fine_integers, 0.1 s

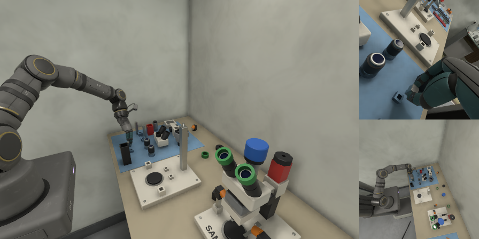R 397 253 846, 0 0 -100, -2 -100 0, 3, tips 13 28 104, 14 51 105, 6 37 53. Base. Camera 304 -458 1284, 40 80 -44, 89 -45 -1
39726,25303,84595,-31371,282,-64,328,1298,2830,10391,1352,5102,10500,553,3734,5310,0,0,0

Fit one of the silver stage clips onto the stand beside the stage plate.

40630,23190,89717,-31389,287,-39,0,1395,3812,10089,1494,4202,10242,553,3774,5234,0,14,-1
